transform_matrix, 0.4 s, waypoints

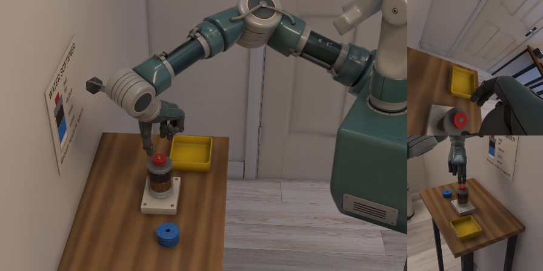R 517 102 166, 0 -1 -100, -1 -100 1, 50, tips 15 14 124, 24 79 125, 6 79 125, -9 40 66, -21 39 60. Base. Camera -75 1007 985, 38 -71 -60, -88 -47 0
matrix: 1.000 -0.006 -0.001 0.517 -0.006 -1.000 -0.012 0.102 -0.001 0.012 -1.000 0.166; gripper: 0.050; thumb: 0.015 0.014 0.124; index: 0.024 0.079 0.125; middle: 0.006 0.079 0.125; ring: -0.009 0.040 0.066; little: -0.021 0.039 0.060
base: 0.000 0.000 0.000

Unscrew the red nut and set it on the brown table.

matrix: 1.000 -0.001 -0.002 0.518 -0.001 -1.000 -0.010 0.101 -0.002 0.010 -1.000 0.160; gripper: 0.044; thumb: 0.015 0.019 0.124; index: 0.024 0.075 0.125; middle: 0.006 0.074 0.125; little: -0.021 0.039 0.059
base: -0.001 0.000 -0.001
